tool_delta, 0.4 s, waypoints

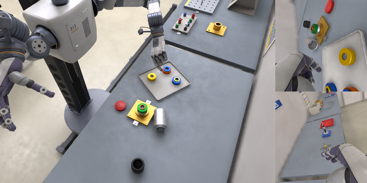R -269 431 263, 66 57 -49, -63 7 -77, 96, tips 15 -12 123, 21 106 124, 4 106 125, -13 107 122, -28 104 102. L 134 754 741, 50 84 -21, 38 1 92, 44, tips 15 -6 125, 15 -88 126, 6 -43 74, -10 -40 66, -21 -39 60. Base. Camera 842, 0 80 60, 100 0 0

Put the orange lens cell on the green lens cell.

R500500500500500500500 L507530524498500498501t500500500i500499500m500499499r500500500l500500500 B500500500
